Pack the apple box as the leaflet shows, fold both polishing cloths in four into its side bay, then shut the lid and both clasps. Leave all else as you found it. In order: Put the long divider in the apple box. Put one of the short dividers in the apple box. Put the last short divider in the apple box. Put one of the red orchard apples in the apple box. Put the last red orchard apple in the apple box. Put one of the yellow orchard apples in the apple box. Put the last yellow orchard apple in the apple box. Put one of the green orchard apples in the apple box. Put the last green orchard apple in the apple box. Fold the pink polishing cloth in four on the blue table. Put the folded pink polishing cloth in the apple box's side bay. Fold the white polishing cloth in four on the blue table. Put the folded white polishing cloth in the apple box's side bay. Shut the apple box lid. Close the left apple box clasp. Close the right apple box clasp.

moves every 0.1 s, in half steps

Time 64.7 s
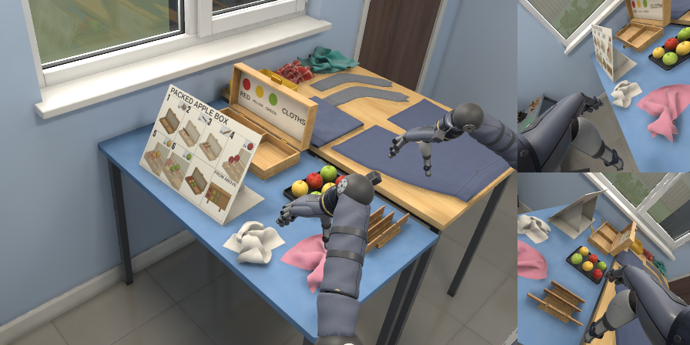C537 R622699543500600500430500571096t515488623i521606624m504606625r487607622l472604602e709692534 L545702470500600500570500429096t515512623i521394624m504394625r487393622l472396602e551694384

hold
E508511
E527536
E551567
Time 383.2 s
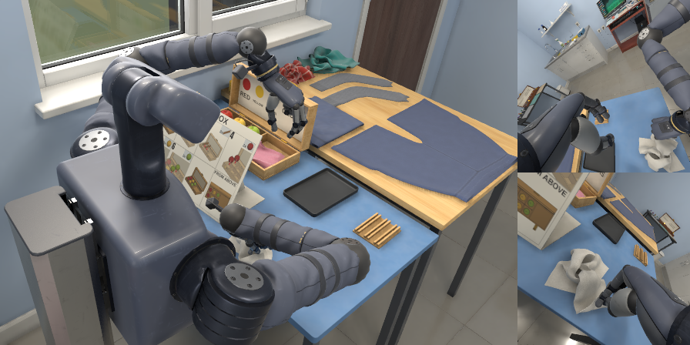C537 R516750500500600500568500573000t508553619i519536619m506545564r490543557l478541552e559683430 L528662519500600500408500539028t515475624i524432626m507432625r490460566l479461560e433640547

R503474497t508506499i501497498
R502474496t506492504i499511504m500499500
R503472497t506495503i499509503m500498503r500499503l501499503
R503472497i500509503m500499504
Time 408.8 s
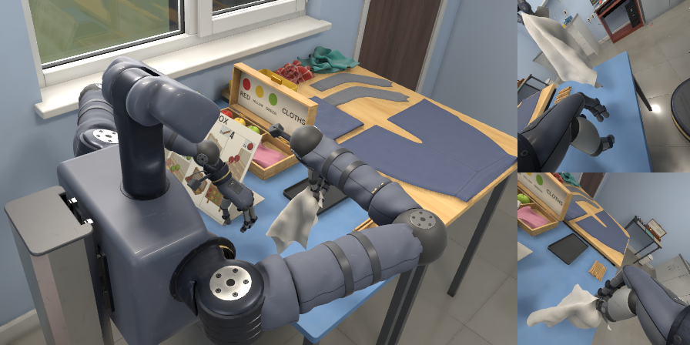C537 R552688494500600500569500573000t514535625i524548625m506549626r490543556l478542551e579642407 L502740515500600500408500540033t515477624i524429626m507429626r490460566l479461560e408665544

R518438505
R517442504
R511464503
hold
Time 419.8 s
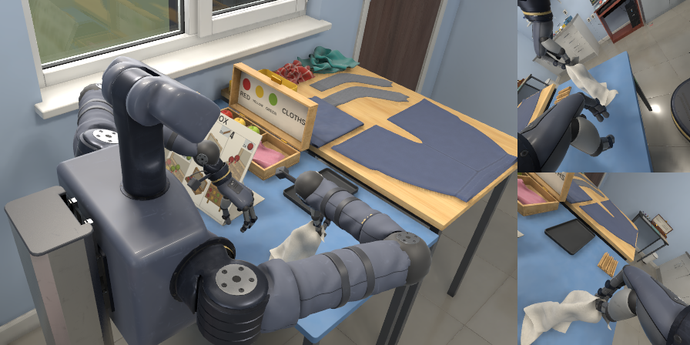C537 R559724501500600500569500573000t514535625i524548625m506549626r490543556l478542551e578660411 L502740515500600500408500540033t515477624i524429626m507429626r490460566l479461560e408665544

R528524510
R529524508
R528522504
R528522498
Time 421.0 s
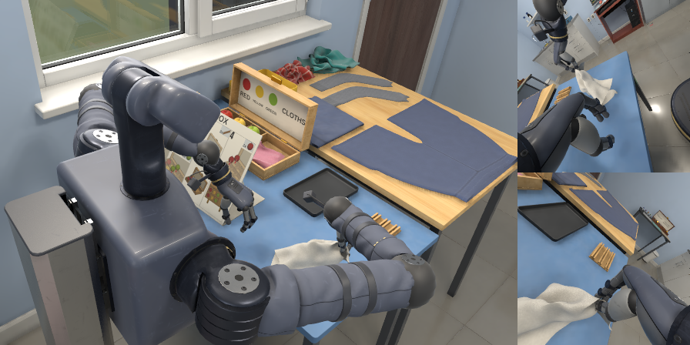C537 R578739497500600500569500573000t514535625i524548625m506549626r490543556l478542551e580666404 L502740515500600500408500540033t515477624i524429626m507429626r490460566l479461560e408665544

R516512491
R506504497
R500500500
hold
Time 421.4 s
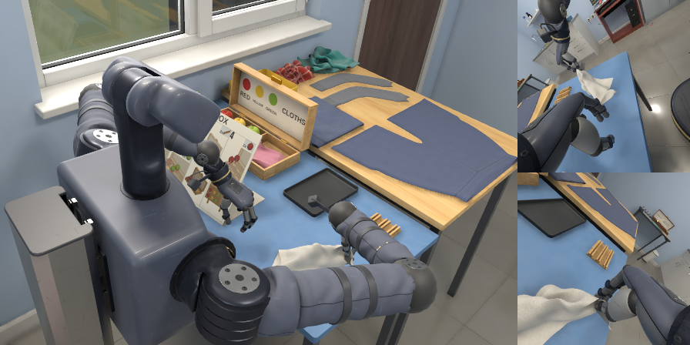C537 R580741496500600500569500573000t514535625i524548625m506549626r490543556l478542551e580667402 L502740515500600500408500540033t515477624i524429626m507429626r490460566l479461560e408665544

hold
hold
hold
hold
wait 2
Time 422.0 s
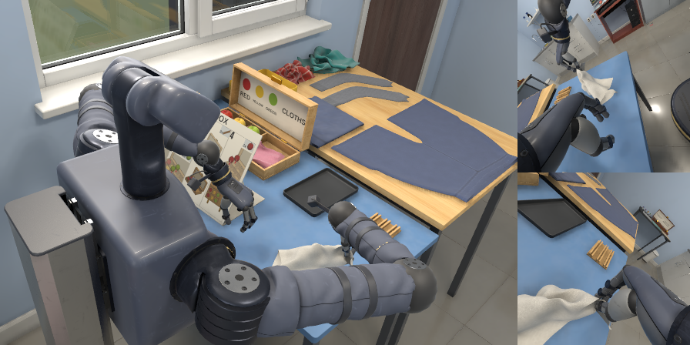C537 R580741496500600500569500573000t514535625i524548625m506549626r490543556l478542551e580667402 L502740515500600500408500540033t515477624i524429626m507429626r490460566l479461560e408665544

hold
hold
hold
hold
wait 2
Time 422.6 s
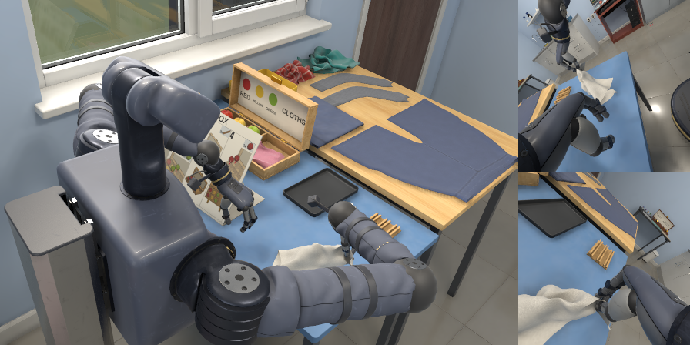C537 R580741496500600500569500573000t514535625i524548625m506549626r490543556l478542551e580667402 L502740515500600500408500540033t515477624i524429626m507429626r490460566l479461560e408665544

hold
hold
hold
hold
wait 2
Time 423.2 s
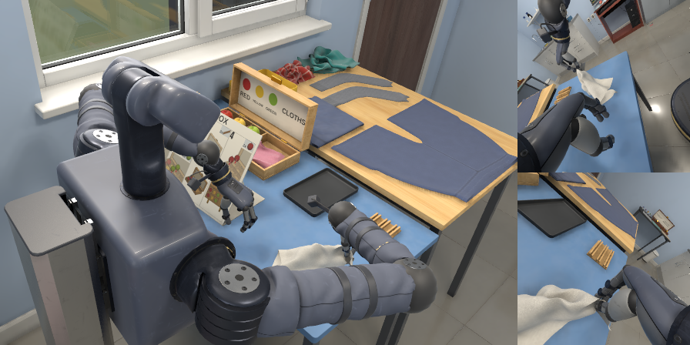C537 R580741496500600500569500573000t514535625i524548625m506549626r490543556l478542551e580667402 L502740515500600500408500540033t515477624i524429626m507429626r490460566l479461560e408665544

hold
L523504487500488500500t500504500i500497500m500497500
L545508475500474500500
L555508468500468500500
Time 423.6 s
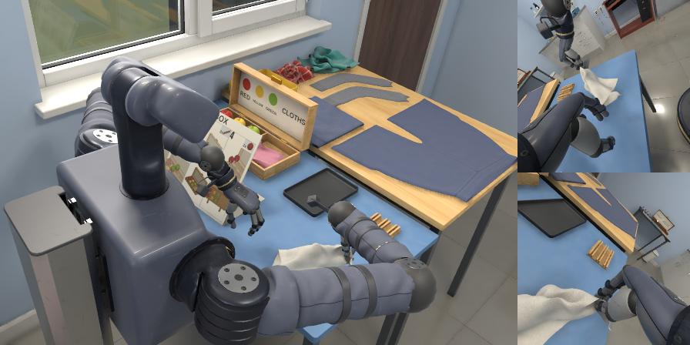C537 R580741496500600500569500573000t514535625i524548625m506549626r490543556l478542551e580667402 L508741512500600500404500528038t514480624i524426626m507427626r490460566l479461560e413667544

L557508470500468500500
L557508470501468499500
L554506470501468499500
L554506470500468500500
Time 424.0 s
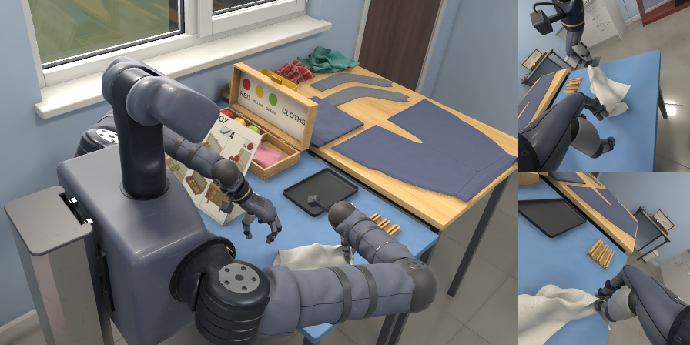C537 R580741496500600500569500573000t514535625i524548625m506549626r490543556l478542551e580667402 L520743505500600500400500505039t514480624i524426626m507426626r490460566l479461560e425676544

L554508470500468500500
L554508470500470500500e569538486
L554508470500470500500e570536482
L554508470501468499500e572538478
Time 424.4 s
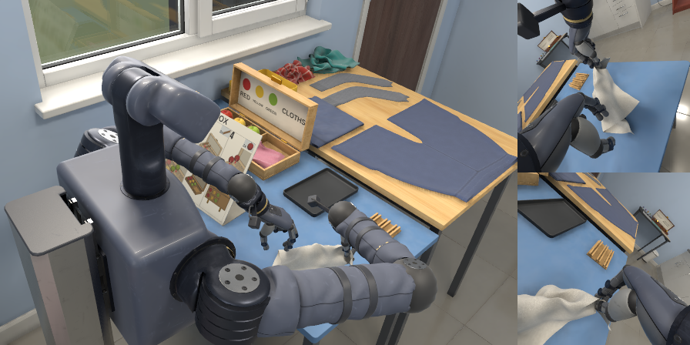C537 R580741496500600500569500573000t514535625i524548625m506549626r490543556l478542551e580667402 L532744499499600499402499482039t514480624i524426626m507426626r490460566l479461560e440684541

L554510470501468499500
L551508473500470500500
L546510474500472500500
L539514480501480499500
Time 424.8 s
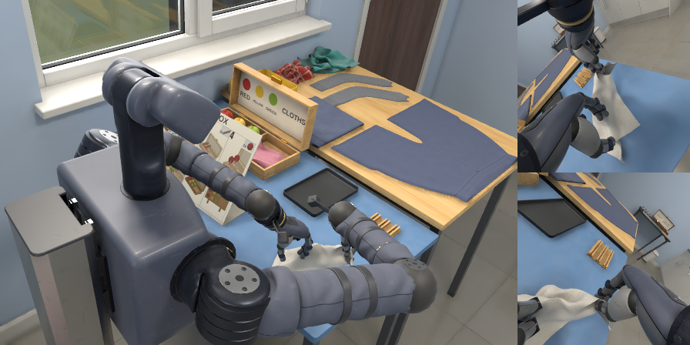C537 R580741496500600500569500573000t514535625i524548625m506549626r490543556l478542551e580667402 L543747493500600500408500461039t514480624i524426626m507426626r490460566l479461560e454692535

L532516487503486497500
L524518491502488496500
L522520491502488496500
L517522495
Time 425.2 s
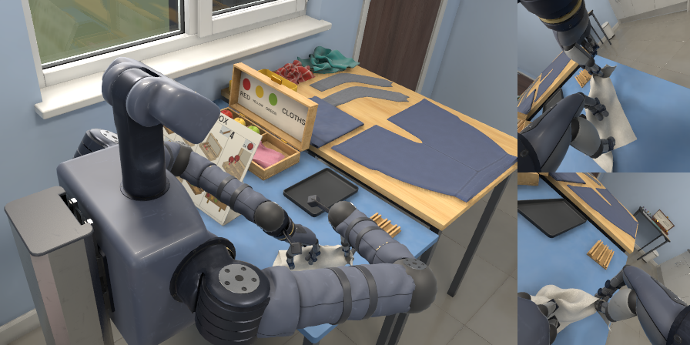C537 R580741496500600500569500573000t514535625i524548625m506549626r490543556l478542551e580667402 L548750492502600501412502453039t514480624i524426626m507426626r490460566l479461560e461697529

L510522496501496499500
L504522499
L501522499e502502496
L500522500
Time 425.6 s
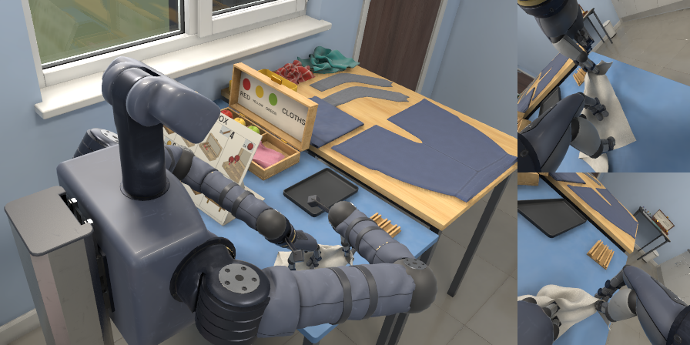C537 R580741496500600500569500573000t514535625i524548625m506549626r490543556l478542551e580667402 L549756491502600501412503452039t514480624i524426626m507426626r490460566l479461560e462699527

L500520500
hold
hold
L499500499
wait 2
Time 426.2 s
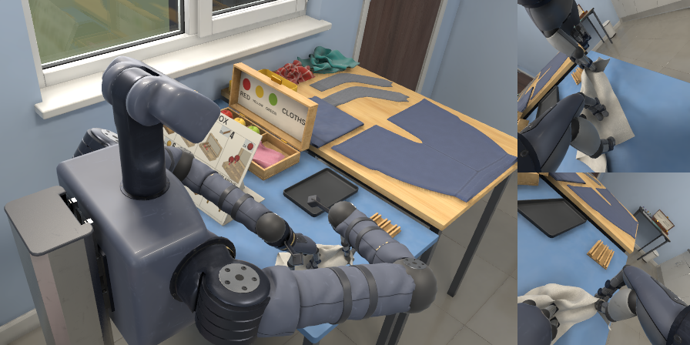C537 R580741496500600500569500573000t514535625i524548625m506549626r490543556l478542551e580667402 L549758491503600501412503452039t514480624i524426626m507426626r490460566l479461560e462700527

hold
hold
L500502500
L500506500
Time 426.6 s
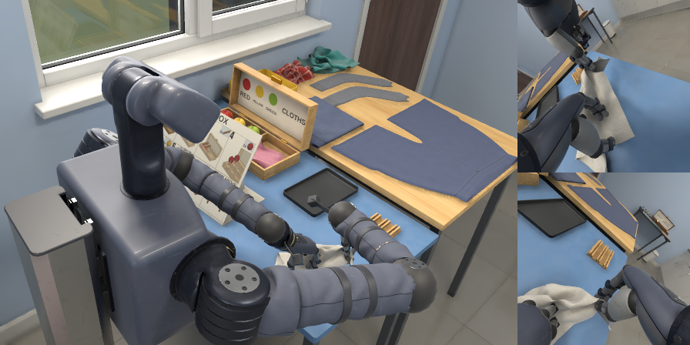C537 R580741496500600500569500573000t514535625i524548625m506549626r490543556l478542551e580667402 L549758491502600501412503452039t514480624i524426626m507426626r490460566l479461560e461700527

L500508500
L500508500
L500508500
L500508500t501500500
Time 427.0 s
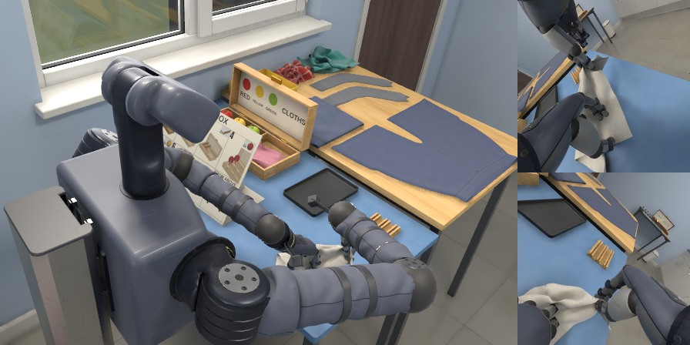C537 R580741496500600500569500573000t514535625i524548625m506549626r490543556l478542551e580667402 L549759491503600501412503452040t514481624i524426626m507426626r490460566l479461560e461700526

L499510501
hold
L499508501
hold
Lt502499501
Lm499500499
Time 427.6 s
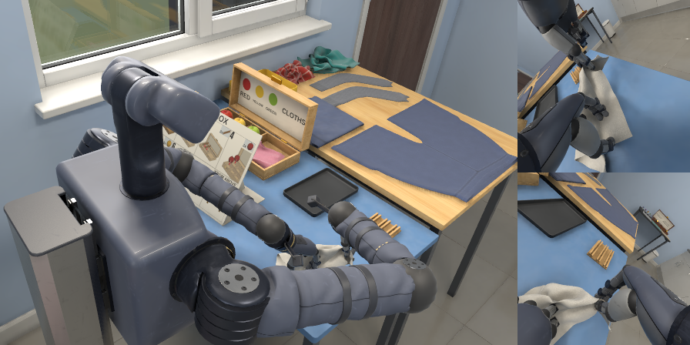C537 R580741496500600500569500573000t514535625i524548625m506549626r490543556l478542551e580667402 L549759491502600501412503452040t514480624i524426626m507426626r490460566l479461560e461700526

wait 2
Lm500500501
hold
Lt503500500
hold
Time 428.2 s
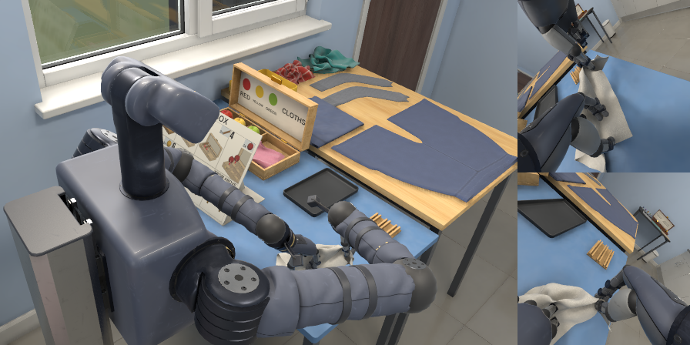C537 R580741496500600500569500573000t514535625i524548625m506549626r490543556l478542551e580667402 L549759491502600501412503452039t514480625i524426626m506426626r490460566l479461560e461700526

R500504500
R496510498
R492514497
R490514495
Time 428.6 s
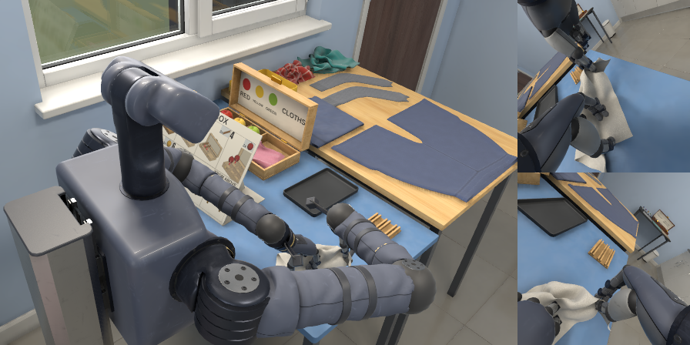C537 R579742496500600500569500573000t514535625i524548625m506549626r490543556l478542551e580668402 L549759491502600501412503452039t515480624i524426626m506426626r490460566l479461560e461700526

R493514495
R493516495
R494512497
hold
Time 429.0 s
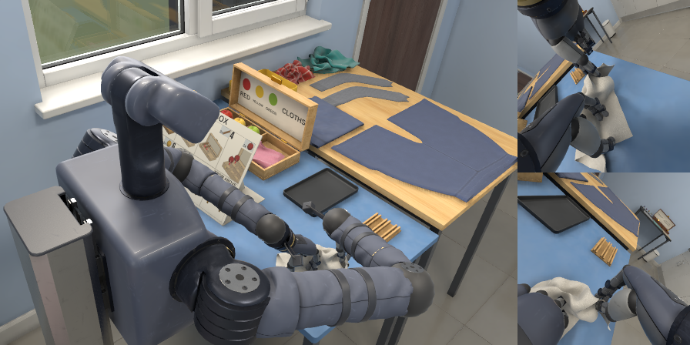C537 R577745495500600500569500573000t514535625i524548625m506549626r490543556l478542551e579670402 L549759491502600501412503452039t515480624i524426626m506426626r490460566l479461560e461700526

R500502500 Lt503499501
hold
hold
Lt504499500
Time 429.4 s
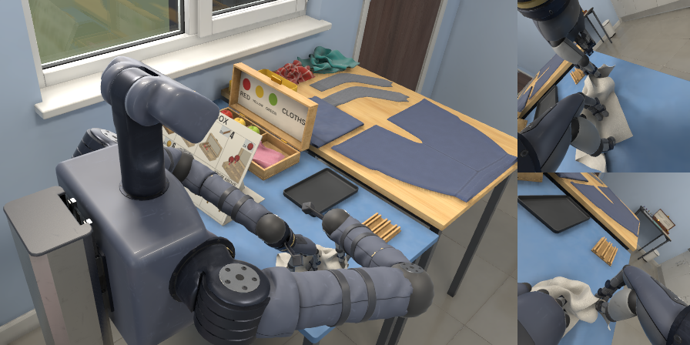C537 R577745494500600500569500573000t514535625i524548625m506549626r490543556l478542551e579670402 L549759491502600501412503452039t515480625i524426626m506426626r490460566l479461560e461700526

hold
R504500502
hold
hold
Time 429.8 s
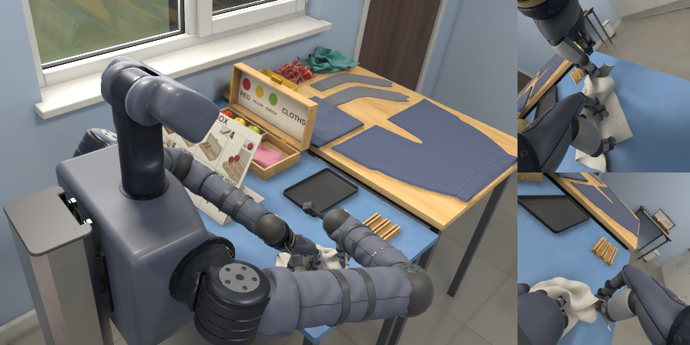C537 R577745495500600500569500573000t514535625i524548625m506549626r490543556l478542551e579670402 L549759491502600501412502452039t515480625i524426626m506426626r490460566l479461560e461700526

Lt503499500
hold
hold
Lt502497500i500503500m500503500
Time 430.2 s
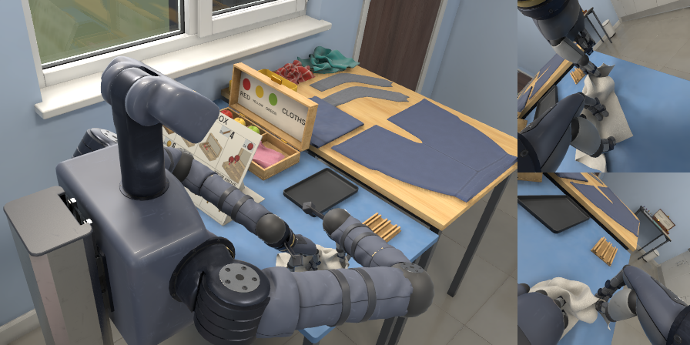C537 R577745495500600500569500573000t514535625i524548625m506549626r490543556l478542551e579670402 L549759491502600501412502452039t515480625i524426626m506426626r490460566l479461560e461700526

Lt501494500i500506500m500506500
Lt500495500
Lt500494500i500506500m501506500
Lt500494500i500506500m501506500
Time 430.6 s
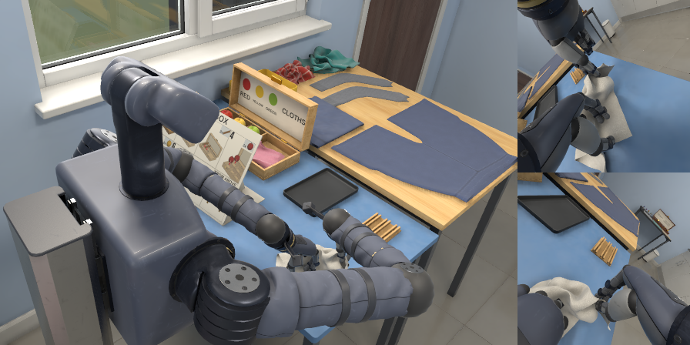C537 R577745495500600500569500573000t514535625i524548625m506549626r490543556l478542551e579670402 L549759491502600501412502452031t514478625i524433626m506433626r490460566l479461560e461700526

L500508503t501494500i500506500m500506500
R501502501 Lt501493500i500506500m500506500
Lt501492500i500506500m500506500
Lt501492499i500506499m500506499
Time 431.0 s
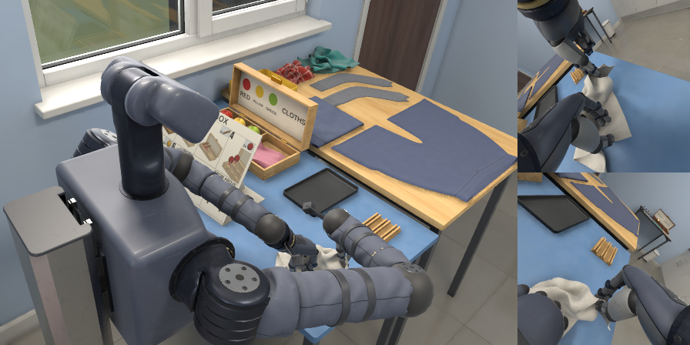C537 R577745495500600500569500573000t514535625i524548625m506549626r490543556l478542551e579670402 L549759491502600501412502452018t514474625i524441626m507441626r490460566l479461560e461700526

Lt501491499i500506499m500506499
Lt501492499i500505500m500506500
Li500504500m500505500
Lt500494500i500505500m500505500
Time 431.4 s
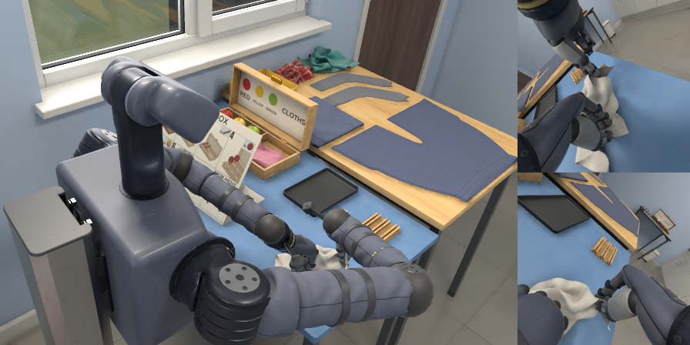C537 R577745495500600500569500573000t514535625i524548625m506549626r490543556l478542551e579670402 L549759491502600501412503452005t515468625i524447625m507448626r490460566l479461560e461700526

Lt500494500i500505500m500506500
L500510503t500493500i500505500
L500510503t500491499i500504499
Lt500489499
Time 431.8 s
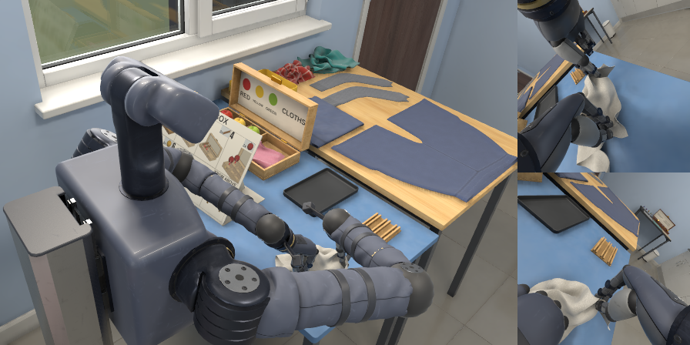C537 R577745495500600500569500573000t514535625i524548625m506549626r490543556l478542551e579670402 L549759491503600501412503452000t515466626i524453625m507451627r490460566l479461560e461700526

Lt501489497i499502499m499504498
L500510503t502475491i497508497m498511494r500500498l500500498
Lt504463483i494514493m497517489r500500497l501500497
Lt505458479i493517492m497519488r500500497
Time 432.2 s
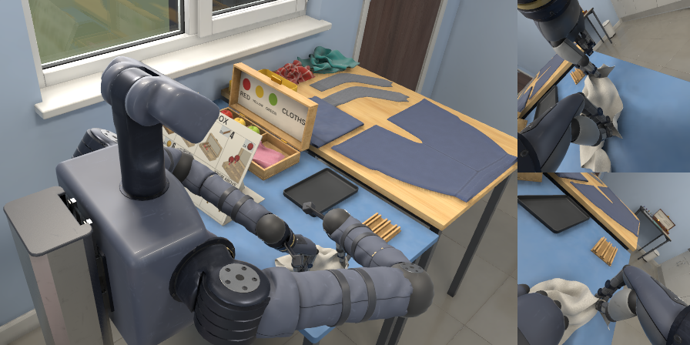C537 R577745495500600500569500573000t514535625i524548625m506549626r490543556l478542551e579670402 L549759491503600501412503452000t515463626i525454624m506453625r490460564l479461557e461700526

Lr500500497l501499497
Li493515492r500500497
Lm497516489r500500497l500500498
L499512501r500500497l500500498
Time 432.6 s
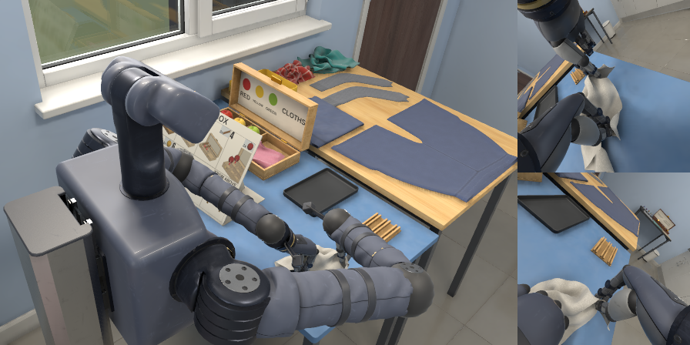C537 R577745495500600500569500573000t514535625i524548625m506549626r490543556l478542551e579670402 L549759491503600501412503452000t515463626i524454624m506453625r490460560l479460554e461700526

Lt505461480l500500498
Lr500499497l500499498
Ll500499498
L497514503
Lr499499499l500499499
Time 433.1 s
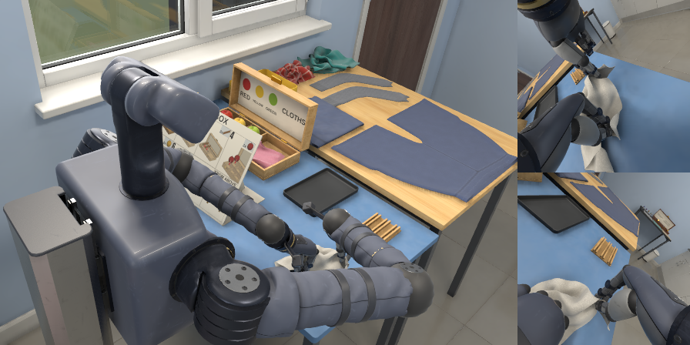C537 R577745495500600500569500573000t514535625i524548625m506549626r490543556l478542551e579670402 L549759491503600501412503452000t515463625i524454624m506453625r490459557l478459552e461700526

L497512503
Lr500499499
Lr500498499
hold
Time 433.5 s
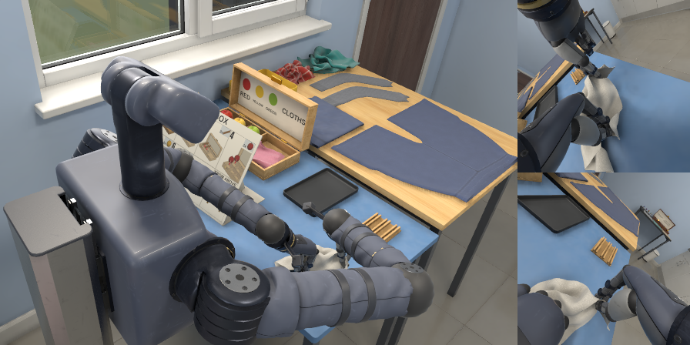C537 R577745495500600500569500573000t514535625i524548625m506549626r490543556l478542551e579670402 L549759491503600501412503452000t515463625i524454624m507453625r490457556l478458551e461700526

L499514501
hold
hold
L497512503
hold
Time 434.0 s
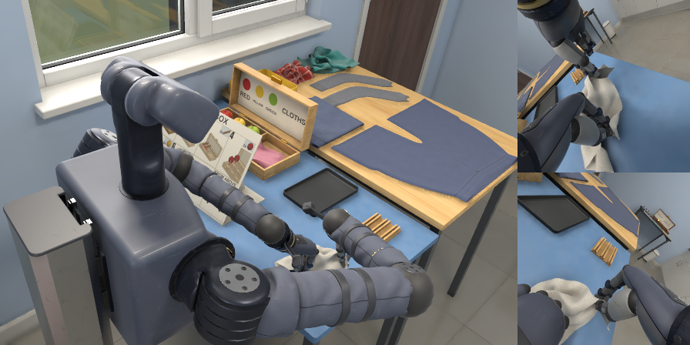C537 R577745495500600500569500573000t514535625i524548625m506549626r490543556l478542551e579670402 L549759491503600501412503452000t515463625i524454624m507453625r490457556l478458551e461700526

hold
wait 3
L497506503500502503500
L494500503
L496492504500502503500
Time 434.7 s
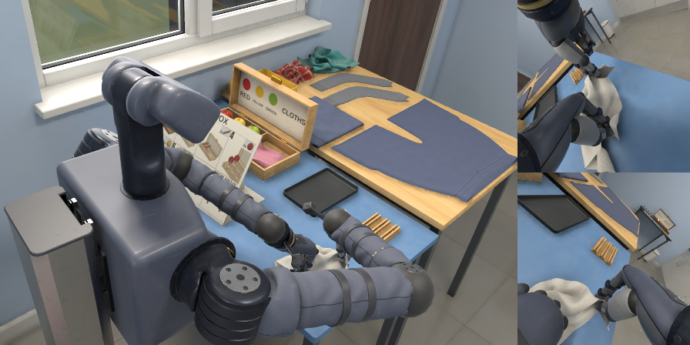C537 R577745495500600500569500573000t514535625i524548625m506549626r490543556l478542551e579670402 L549759491502600501412502453000t515463625i524453624m507453625r490457556l478458551e461700527

L496486504500504503500
L497482503
L496484501500504500500
L497484503500504500500
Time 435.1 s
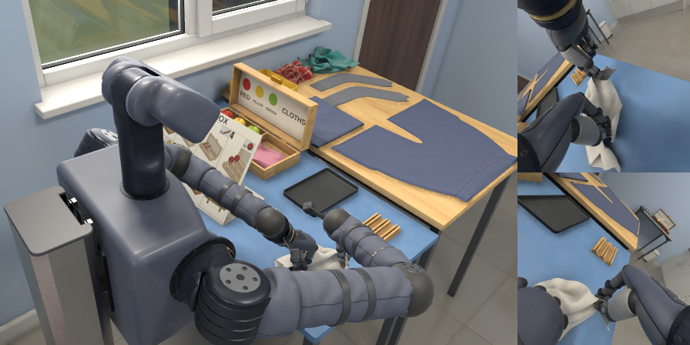C537 R577745495500600500569500573000t514535625i524548625m506549626r490543556l478542551e579670402 L548755492501600501410501456000t515463625i524453625m507453625r490457556l478458551e460698528

L497484503500504503500
L497482503500504503500
L499484501499504501500
L499490501
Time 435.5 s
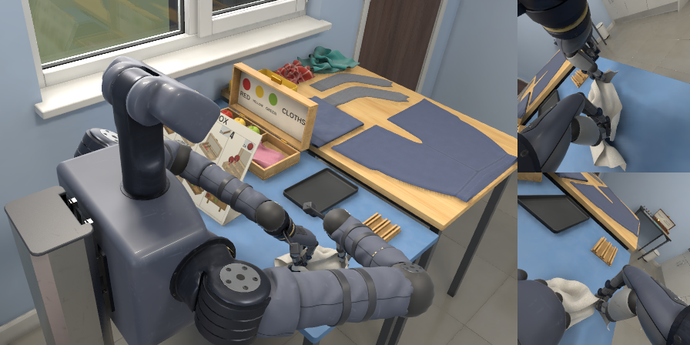C537 R577745495500600500569500573000t514535625i524548625m506549626r490543556l478542551e579670402 L547752492499600500409500458000t515463625i524453625m507453625r490457556l478458551e460696530

hold
hold
hold
hold
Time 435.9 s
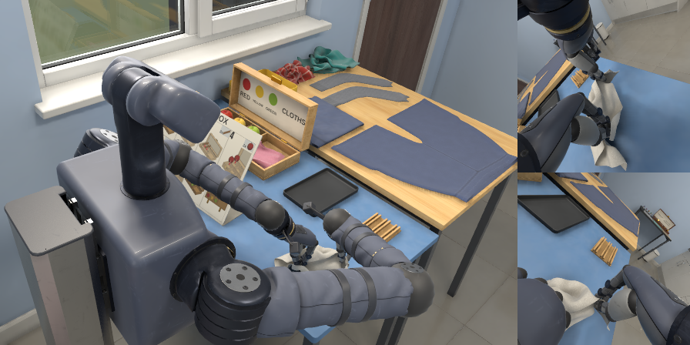C537 R577745495500600500569500573000t514535625i524548625m506549626r490543556l478542551e579670402 L547752492499600500409499458000t515463625i524453625m507453625r490457556l478458551e460696530

hold
hold
hold
hold
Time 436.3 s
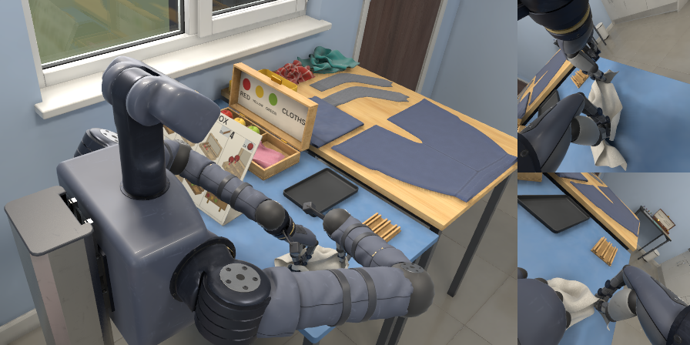C537 R577745495500600500569500573000t514535625i524548625m506549626r490543556l478542551e579670402 L547752492500600500409500458000t515463625i524453625m507453625r490457556l478458551e460696530

hold
hold
hold
hold
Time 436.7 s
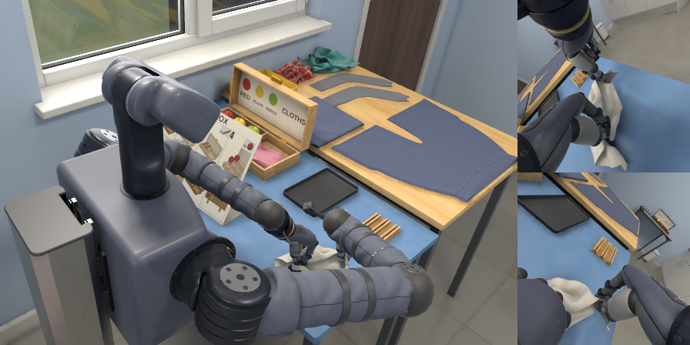C537 R577745495500600500569500573000t514535625i524548625m506549626r490543556l478542551e579670402 L547752492500600500409500458000t515463625i524453625m507453625r490457556l478458551e460696530

hold
R499498499500498500500
R497484494500490500500 L497492500500508500500
R495470491500482500500 L494484500501516499500
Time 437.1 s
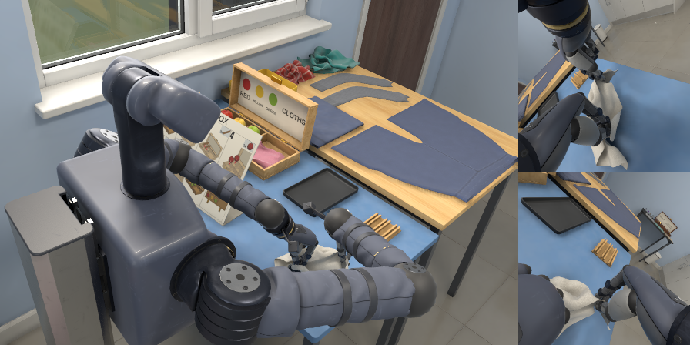C537 R577744494500600500567500575000t514535625i524548625m506549626r490543556l478542551e580669401 L547751492500600500408499460000t515463625i524453625m507453625r490457556l478458551e459696531

R493464490500478500500 L494480503501520499500
R492464488500478500500 L494482503500520500500
R492464485500480500500 L493478501499522501500
R491466484500480500500 L491472502500524500500e488468522
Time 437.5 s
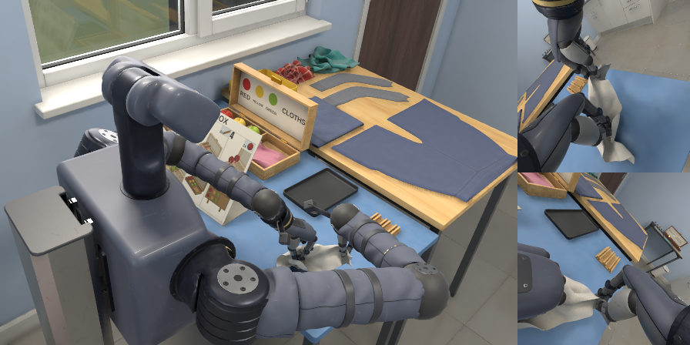C537 R575735491501600500552500585000t514535625i524548625m506549626r490543556l478542551e582663396 L546746493500600500403500477000t515463625i524453625m507453625r490457556l478458551e457691534

R488468481499484501500 L489464502500526500500
R487466480499488501500 L487458504500530500500
R483466478500488500500 L486452502500534500500
R481466474500490500500 L484446504500534500500
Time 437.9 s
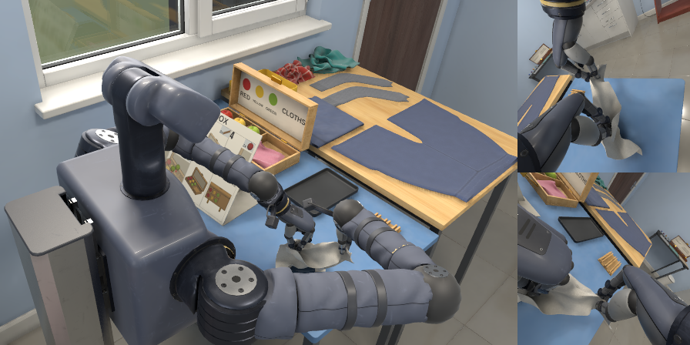C537 R573729487501600500545500590000t514535625i524548625m506549626r490543556l478542551e584658391 L543738493500600501400500497000t515463625i524453624m507453625r490457556l478458551e453683539

R480468472500490500500 L484444504499534501500
R480468472500490500500t506537482 L487446504499534501500
R480468475499492501500 L487446501500532500500e486452518
R478468476499494501500 L487446501500530500500
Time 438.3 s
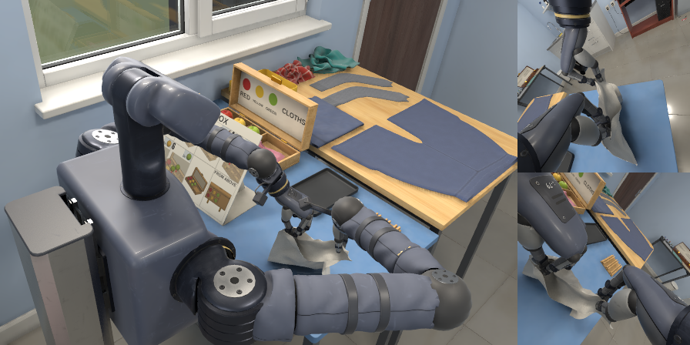C537 R568721481500600500538500593000t514535625i524548625m506549626r490543556l478542551e585654385 L540725494500600501403500524000t514463625i524453624m507453625r490457556l478458551e450673543

R480468478500496500500 L487446501499526501500
R481466479500496500500 L489444500499520501500
R481468479 L489446497500516500500
R481468482 L489446494500512500500
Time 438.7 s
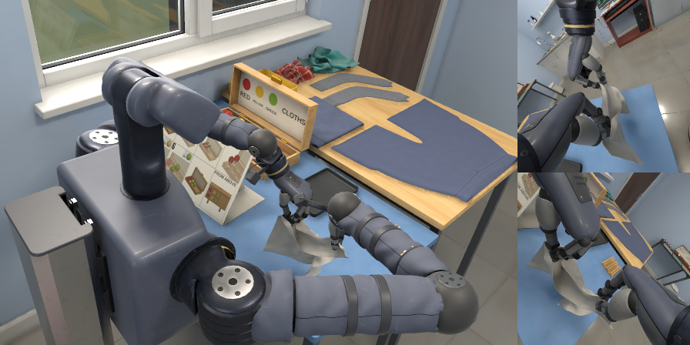C537 R564714477501600500536500593000t514535625i524548625m506549626r490543556l478542551e585650380 L538713493500600501408500538000t514463625i524453624m507453625r490457556l478458551e448666545

R479466484 L489446494500512500500
R481466482 L489446494500512500500
R481466482 L489446494499512501500
R479468484 L490446495499512501500e501470501
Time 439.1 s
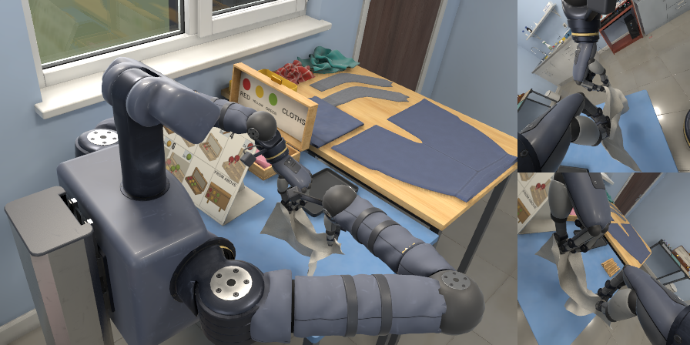C537 R559707473501600500536500593000t514535625i524548625m506549626r490543556l478542551e585647377 L535701492500600500411500546000t514463625i524453624m507453625r490457556l478458551e447661546

R479466484 L490446495500512500500e497468503
R482470484 L490450495500512500500
R488482490 L493468495
hold
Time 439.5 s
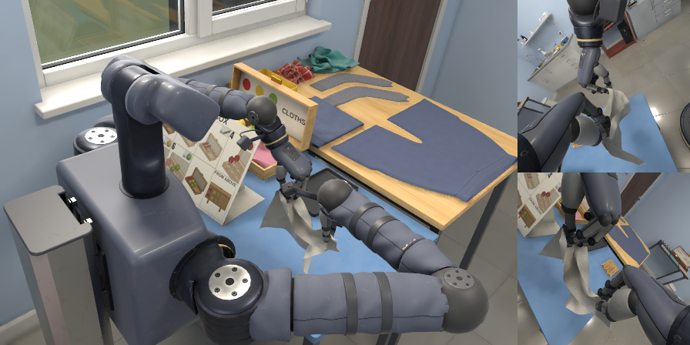C537 R556702470501600500536500593000t514535625i524548625m506549626r490543556l478542551e584643375 L533693491500600500414500552000t514463625i524453624m507453625r490457556l478458551e447656547

hold
R501500501 L501500501
hold
hold
